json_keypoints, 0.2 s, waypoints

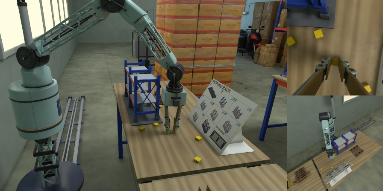R 772 -493 28, 0 0 -100, 99 -16 0, 26. Base. Camera 294 -1469 658, 28 89 -37, 96 -29 1
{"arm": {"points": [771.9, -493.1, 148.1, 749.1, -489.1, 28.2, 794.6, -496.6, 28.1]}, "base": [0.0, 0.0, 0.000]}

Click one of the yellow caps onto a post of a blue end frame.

{"arm": {"points": [770.8, -491.6, 171.6, 753.9, -488.7, 51.6, 788.1, -494.3, 51.6]}, "base": [0.0, -0.1, 0.000]}
